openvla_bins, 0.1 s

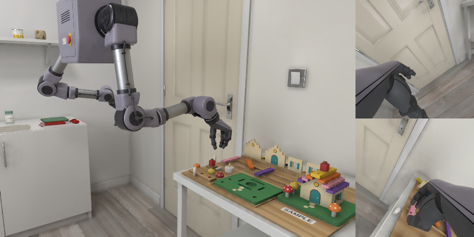R 185 124 1230, -1 98 19, 81 -10 58, 24, tips 15 27 124, 22 66 125, 5 66 125, -11 40 67, -27 38 59. L -332 29 1696, -2 98 19, -81 10 -58, 96, tips 15 12 123, 26 -105 124, 5 -106 125, -16 -106 122, -40 -102 103. Base. Camera 1237, 1 -98 -18

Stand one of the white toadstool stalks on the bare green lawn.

126 131 134 128 128 128 64 128 128 128 128 128 128 128 128 128 128 128 128 128 128 128 128 128 128 128 128 128 255 128 128 128 128 128 128 128 128 128 128 128 128 128 128 128 128 128 128
